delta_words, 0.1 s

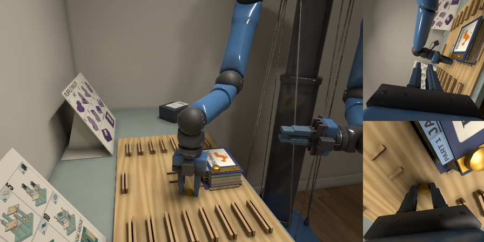R 29 463 627, 0 100 0, 98 0 -20, 36. L 292 280 635, -100 -4 8, -3 99 13, 16. Base. Camera 489, 0 36 93, 100 -1 0

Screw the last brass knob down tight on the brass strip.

R right 0 close 35 L right 0 B500500500
